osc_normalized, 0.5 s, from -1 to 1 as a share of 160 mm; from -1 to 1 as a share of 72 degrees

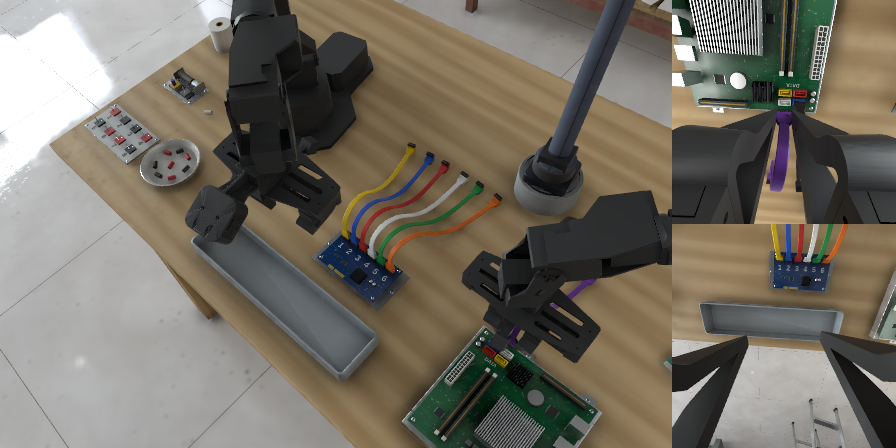R 359 -217 214, -2 -5 -100, 3 100 -5, 66. L 305 72 96, 0 1 -100, -16 -99 -1, 13. Camera 608 101 767, -40 -39 -83, -57 81 -11

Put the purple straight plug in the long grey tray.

[-0.004, 0.020, -0.012, 0.021, 0.008, 0.042, -0.40, -0.104, 0.001, 0.621, -0.002, 0.000, -0.002, 0.75]
